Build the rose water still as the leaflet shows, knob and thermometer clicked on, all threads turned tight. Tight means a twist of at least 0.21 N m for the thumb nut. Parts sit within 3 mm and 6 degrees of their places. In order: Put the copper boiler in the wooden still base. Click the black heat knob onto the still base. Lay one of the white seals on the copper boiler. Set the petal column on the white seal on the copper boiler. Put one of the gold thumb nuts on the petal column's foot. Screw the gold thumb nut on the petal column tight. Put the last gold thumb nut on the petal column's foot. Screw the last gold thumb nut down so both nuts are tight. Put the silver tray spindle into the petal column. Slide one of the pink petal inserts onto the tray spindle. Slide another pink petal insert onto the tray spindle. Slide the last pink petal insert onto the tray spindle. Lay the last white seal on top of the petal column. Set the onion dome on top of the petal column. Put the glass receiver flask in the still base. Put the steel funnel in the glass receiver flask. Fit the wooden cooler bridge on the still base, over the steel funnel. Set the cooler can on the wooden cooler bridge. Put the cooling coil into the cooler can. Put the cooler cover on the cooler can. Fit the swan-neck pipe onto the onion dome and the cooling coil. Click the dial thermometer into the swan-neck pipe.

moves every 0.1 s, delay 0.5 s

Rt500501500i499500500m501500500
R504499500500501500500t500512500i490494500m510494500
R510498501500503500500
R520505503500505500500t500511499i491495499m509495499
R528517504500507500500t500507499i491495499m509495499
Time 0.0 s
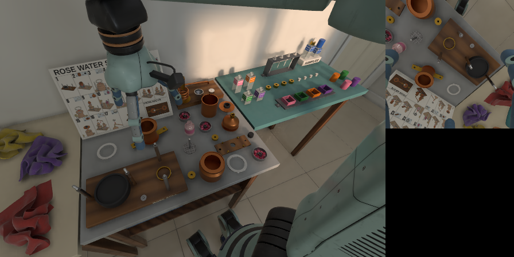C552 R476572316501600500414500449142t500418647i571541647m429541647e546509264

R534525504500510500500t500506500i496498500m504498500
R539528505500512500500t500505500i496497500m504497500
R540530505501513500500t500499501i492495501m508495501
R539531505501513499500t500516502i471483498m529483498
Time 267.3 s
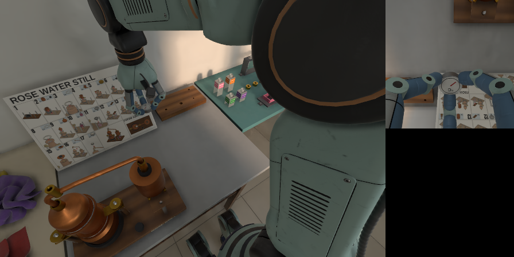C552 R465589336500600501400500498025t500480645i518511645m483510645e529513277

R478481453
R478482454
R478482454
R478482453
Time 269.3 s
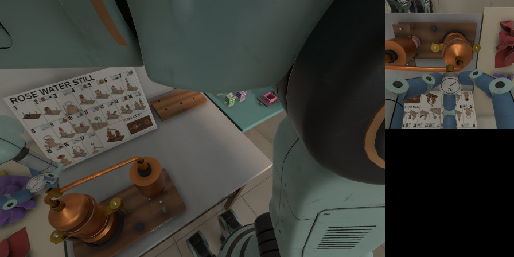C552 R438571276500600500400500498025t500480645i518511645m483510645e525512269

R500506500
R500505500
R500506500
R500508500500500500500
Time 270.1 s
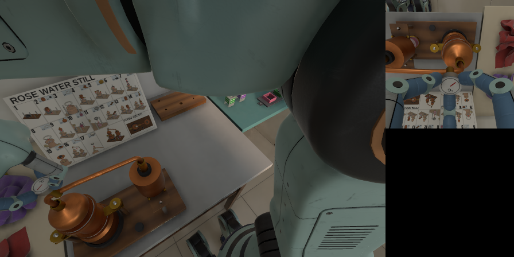C552 R438574277499600500400499498024t500480645i518511645m483510645e525512269

R499511500t500530481i465479472m537479470
hold
hold
R499505500500501499500t500516493i480488489m521488488
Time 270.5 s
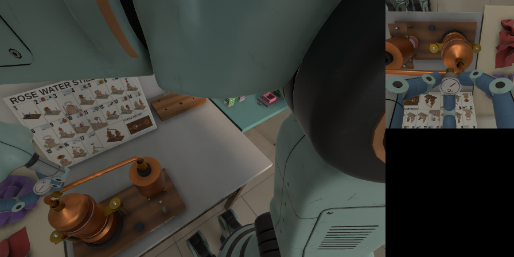C552 R437576277499600500400499498024t500480645i518511645m482509645e525512269

R499501500500502499500t500500501i499500500m501500500
R499501500500502500500t500498500i501501500m498501500
R500500500t500496500i503502500m497501500
R500494500500499500500t500489500i509505500m490506500
R501486501500498500500t500480500i516509500m483510500
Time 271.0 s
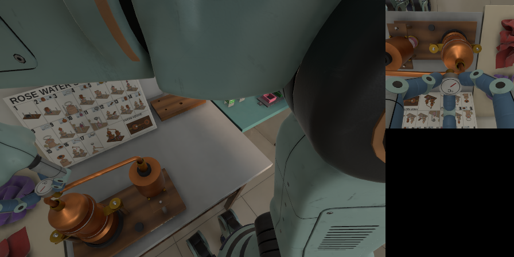C552 R437577277499600500400499498024t500481645i518511645m482510645e525512269

R507480506t500485501i513507501m486508501
R516478512i508504501m492505501
R528480520
R536484527
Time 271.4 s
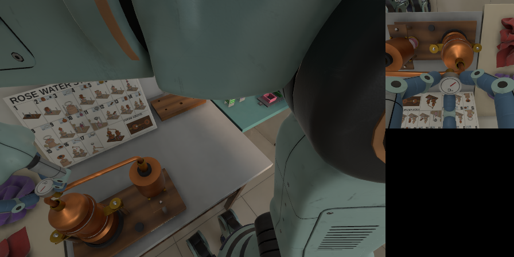C552 R438576277499600500400499500030t500477645i520512645m480511646e525512269

R540486530
R539486530
R536487528
R533490525
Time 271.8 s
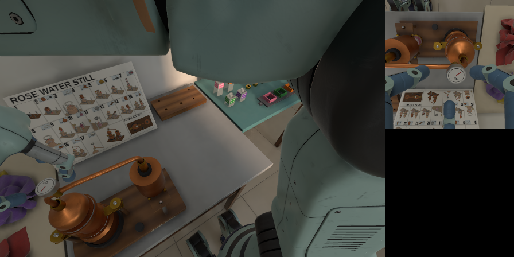C552 R441569279499600500400499498063t500460646i534520646m465520647e528512269

R523498518
R513505510
R504505504
hold
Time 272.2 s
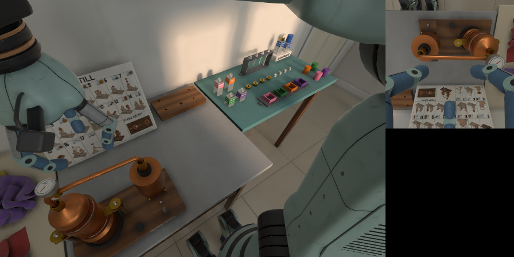C552 R457562291498600500400498498065t500460647i535520646m465520647e542509268

R500501500
hold
hold
hold
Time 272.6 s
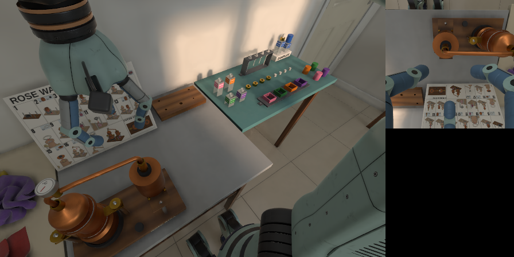C552 R467561299499600500400499498065t500460647i535520646m465520647e548509265

hold
hold
hold
hold
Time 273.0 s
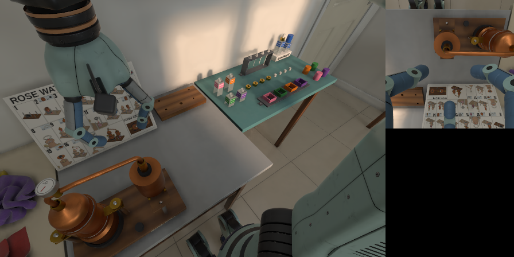C552 R468561299499600500400499498065t500460647i535520646m465520647e548509265

hold
hold
hold
hold
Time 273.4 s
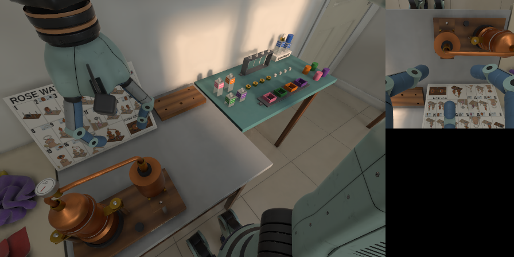C552 R468561299499600500400499498065t500460647i535520646m465520647e548509265

done
